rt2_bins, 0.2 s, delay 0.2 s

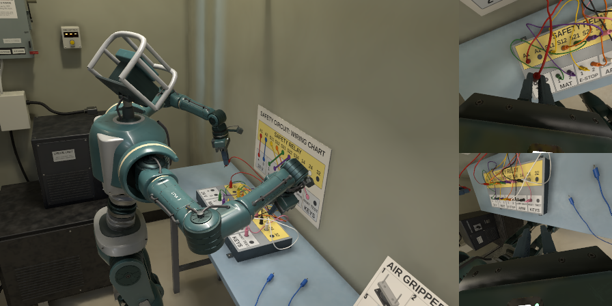R 386 -339 1146, 1 53 -85, 21 -83 -52, 21. L 465 188 1050, 20 -8 -98, -53 -85 -4, 12. Base. Camera -130 -1184 1774, 37 83 -42, 92 -39 3

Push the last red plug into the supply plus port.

0 128 128 128 128 128 128 205 108 134 109 114 104 140 255 128 128 128
